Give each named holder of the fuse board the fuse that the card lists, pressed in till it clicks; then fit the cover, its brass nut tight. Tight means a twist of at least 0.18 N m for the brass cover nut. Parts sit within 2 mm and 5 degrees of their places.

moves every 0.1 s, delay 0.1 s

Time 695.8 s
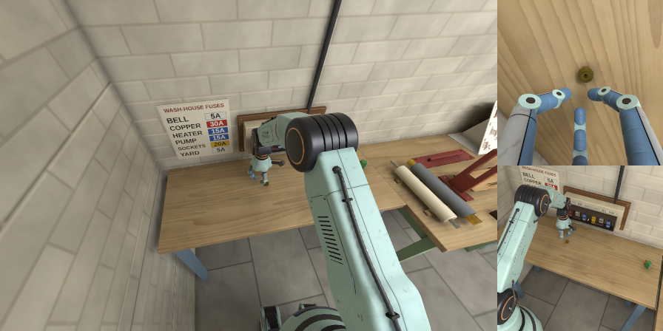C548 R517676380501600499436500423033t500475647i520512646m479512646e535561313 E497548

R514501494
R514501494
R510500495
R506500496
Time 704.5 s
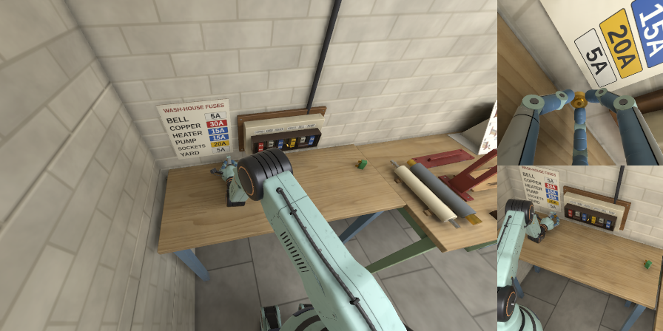C548 R478673406482516597584451524020t500482646i514509645m483509645e511585314 E497548

R500501502i493495496m508497497
R499502504
R499504507
R499506509
R498506509
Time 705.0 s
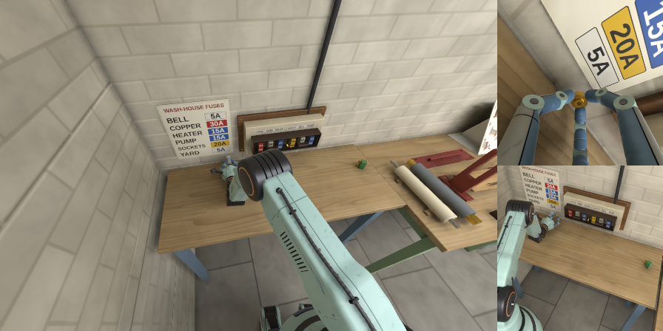C548 R478674408482516597584451524020t500482646i515508645m484510646e511586315 E497548

R498506509
R499506507m507496497
R500505504t499507497
R500503502
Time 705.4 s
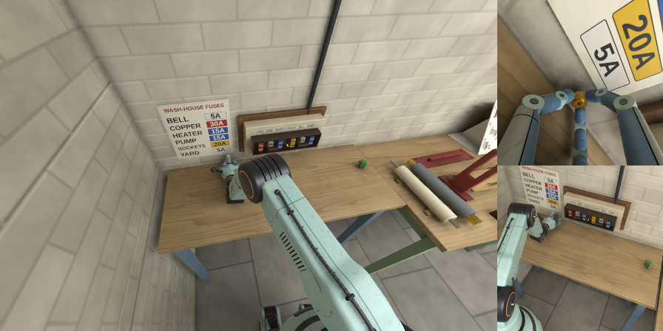C548 R477677412482516597584451524020t500482646i515508645m484510646e511591316 E497548

R500503501
R500503501
R500502501501500500500
hold
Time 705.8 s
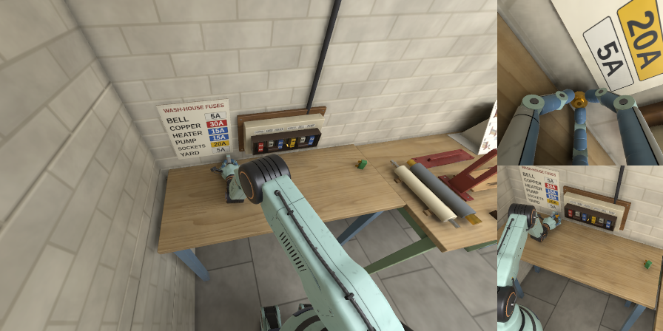C548 R477678413482517597584451524020t500482646i515508645m484510646e511591316 E497548

hold
R500502500t500503499i496498499m504498499
Rt500501500i499500500m501500500
Rt500498500i502501500m498501500
Rt500496500i503501500m497502500
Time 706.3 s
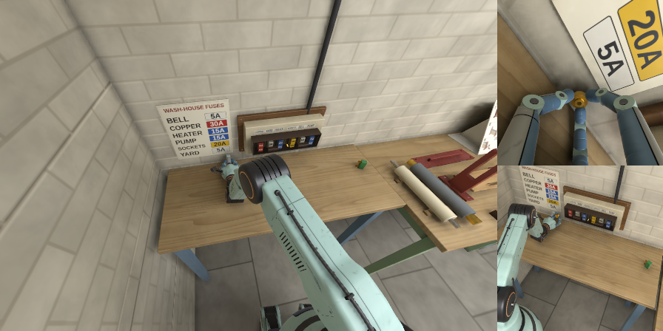C548 R477678412482517597584451524022t500481647i515509646m483510646e511591316 E497548

hold
Rt500498500i502501500
Rt500499500i502501500
Rt500499500i502501500
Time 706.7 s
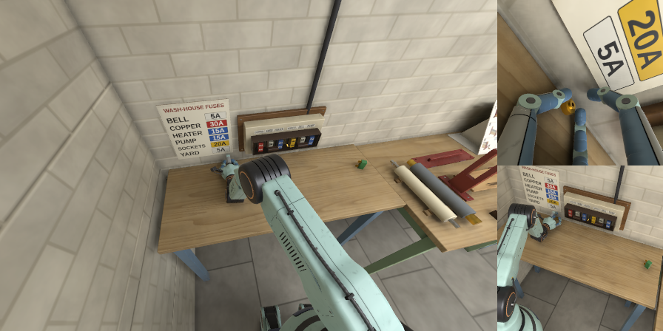C548 R477678413482517597584451524028t500478646i518510646m480512646e511591316 E497548

Rt500492500i508505500m493503500
hold
Rt500493500m494503500
Rt500495500
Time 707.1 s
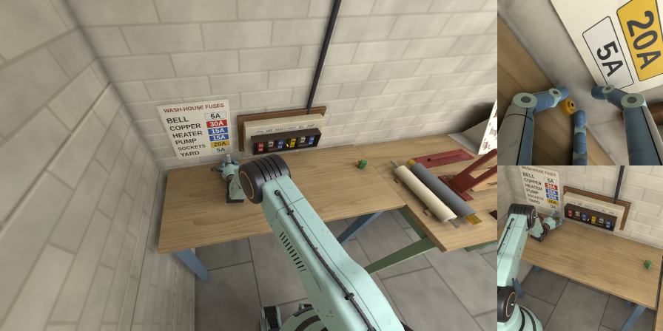C548 R477678413482517597584451524041t500471646i525514646m475514646e511591316 E497548

Ri502501501m498501501
Rm498501501
Rt500497501
hold
Rm499500500
Rt500499500
hold
R500502500
R500499500t500500499
R500496500t500513500i489494500m511493500
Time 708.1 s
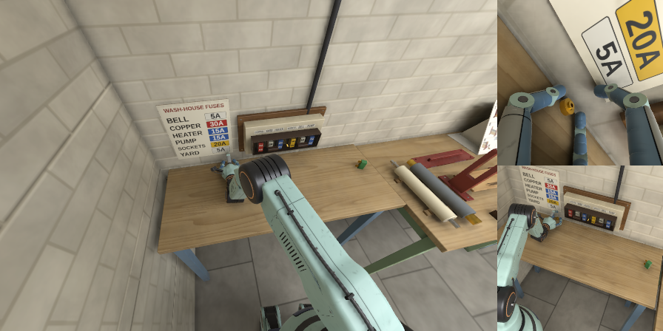C548 R477678413482517597584451524048t500468647i527516647m473516647e511591316 E497548

R500495500499500499500t500512500
R500496501498500499500t500512500i489494500m512493500
R500497501498500499500t500507499m506496499
R501498501497500500500t500511495i486492493m514492493
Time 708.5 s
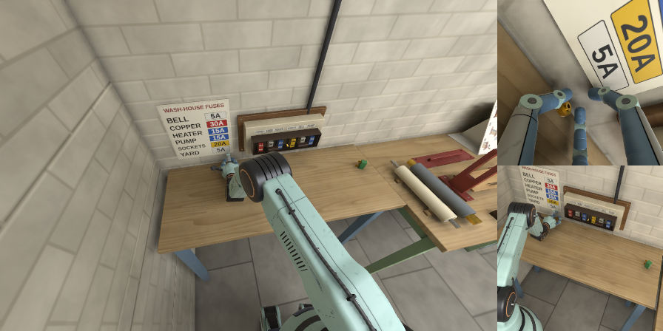C548 R477676413482518597583450525025t500479647i518510647m482510647e512589316 E497548

R501498501497500500500t500504500i495497499m505497499
R501498501497500499500t500502501
R500499500497500499500t500500503
R500500500498500500500t500503499i496498498m504498498
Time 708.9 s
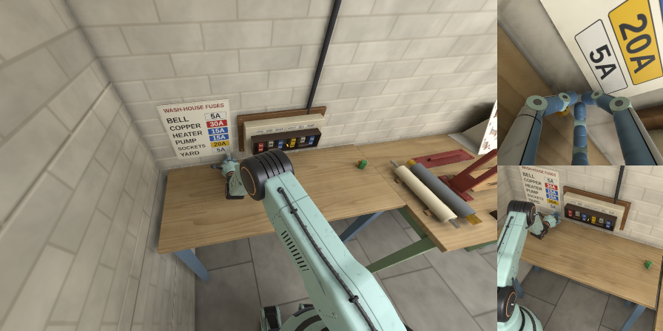C548 R477675413482522596583451527008t500486646i510506645m490505645e512586315 E497548

R500503501498500500500t500514492i483490489m518490489
R500504501497500499500t500505498i495497498m505497498
R500505501t500509495i489494493m511494493
R500505501498500500500t500504499i496498498m504498498
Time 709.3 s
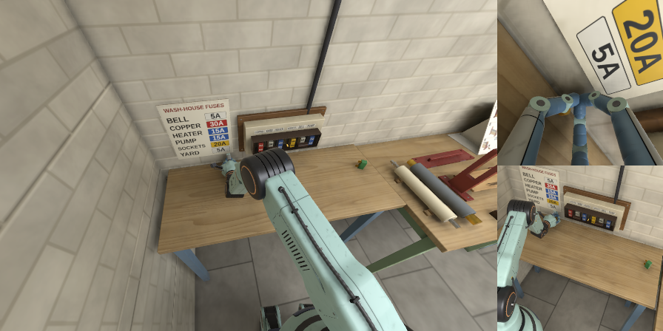C548 R477676413483526595583451529000t500491644i506503643m494503644e512586315 E497548

R500506500t500497502i504503503m496503503
R500505500i505503503m495503503
R500504500i503503502m496503502
Rt500498501
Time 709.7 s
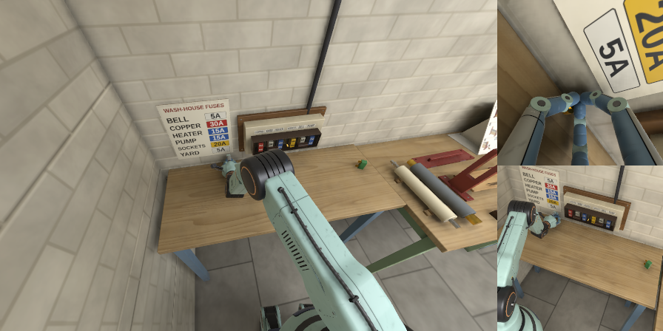C548 R477678413483528595583452529004t500490645i509505646m492505646e512587316 E497548

R500502500t500498501
Rt500497501
Rm499500501
hold
R500501498t500497502
R501502496
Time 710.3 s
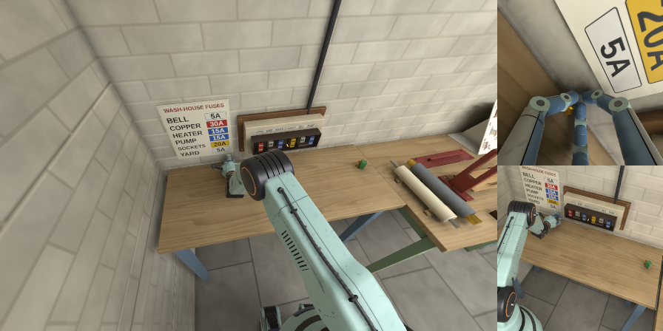C548 R477679414482527595583452529008t500488646i510506646m489507647e512587316 E497548

R502502492
R503501488499500500500m500498499
R504501482498500499500
R505501478497500499500t500500499
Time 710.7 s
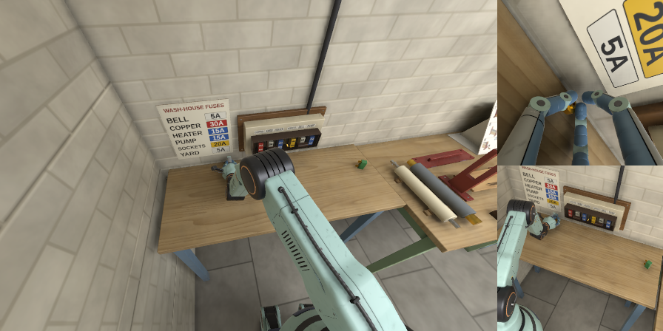C548 R478679410482528594583452530009t500487648i510506646m490507647e512586315 E497548

R506501476
R506502476498500499500m499498500
R506501476497501499500t500501500m499497500
R506501476497501500500
